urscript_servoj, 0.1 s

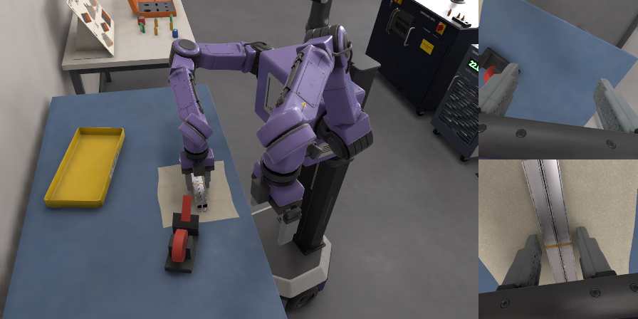R joints 102 9 79 89 -48 -97 33, 450 57 31, 0 0 -100, -97 26 0, 45. L joints 160 -13 -45 89 56 -103 -11, 441 421 282, 0 0 -100, 0 100 0, 94. Torso joints 694. Base. Camera 727 767 844, -37 -63 -68, -88 47 5
servoj([1.7885, 0.1517, 1.3724, 1.5602, -0.8367, -1.6945, 0.5726]) # right
rq_move(133) # right
servoj([2.7908, -0.2329, -0.7818, 1.5602, 0.9699, -1.7975, -0.1943]) # left
rq_move(0) # left
set_torso([0.694])
set_base([0.000, 0.000, 0.0000])

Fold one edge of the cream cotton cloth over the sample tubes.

servoj([1.8099, 0.1541, 1.3803, 1.5635, -0.8095, -1.7101, 0.5786]) # right
servoj([2.7884, -0.2548, -0.7576, 1.5738, 0.9786, -1.7839, -0.1951]) # left
set_base([0.000, 0.000, -0.0001])
